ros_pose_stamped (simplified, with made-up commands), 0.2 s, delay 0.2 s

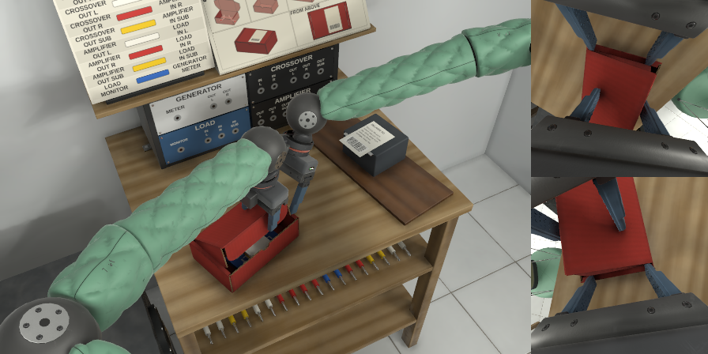R 788 -162 75, -1 48 -88, 100 2 1, 86. L 767 -86 101, 13 1 -99, -99 -3 -13, 67. Base. Camera 211 362 968, 52 -45 -73, -69 -72 -6
right_pose: {position: {x: 0.7885, y: -0.1622, z: 0.0753}, orientation: {x: -0.677, y: -0.694, z: -0.174, w: 0.174}}
right_gripper: {position: 0.0860}
left_pose: {position: {x: 0.7669, y: -0.0863, z: 0.1012}, orientation: {x: -0.717, y: 0.695, z: -0.044, w: 0.047}}
left_gripper: {position: 0.0671}
base: {forward: 0.0000, left: 0.0000, turn_left: 0.000}

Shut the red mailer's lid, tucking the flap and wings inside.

right_pose: {position: {x: 0.7875, y: -0.1608, z: 0.0644}, orientation: {x: -0.677, y: -0.696, z: -0.167, w: 0.173}}
right_gripper: {position: 0.0862}
left_pose: {position: {x: 0.7553, y: -0.0860, z: 0.0853}, orientation: {x: -0.715, y: 0.694, z: -0.058, w: 0.061}}
left_gripper: {position: 0.0653}
base: {forward: 0.0000, left: -0.0001, turn_left: 0.000}
